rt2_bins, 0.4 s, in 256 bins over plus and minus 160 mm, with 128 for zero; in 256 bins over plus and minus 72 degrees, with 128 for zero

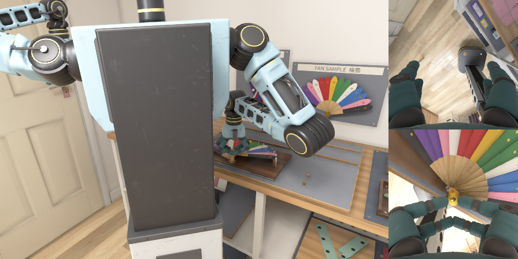R 228 -254 849, 0 0 -100, -19 -98 0, 12, tips 19 -14 108, 19 14 109, -19 4 107, -19 -6 107. L 362 307 1166, 0 0 -100, 0 -100 0, 112, tips 19 66 131, 19 -66 131, -19 -66 131, -19 66 131. Base. Camera -574 8 1322, 91 -13 -40, -16 -99 -5

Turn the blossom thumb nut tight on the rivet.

0 128 123 130 128 128 161 200 128 118 131 128 141 134 128 142 133 128 114 133 128 128 128 128 128 128 0 128 128 128 128 128 128 128 128 128 128 128 128 128 128 128
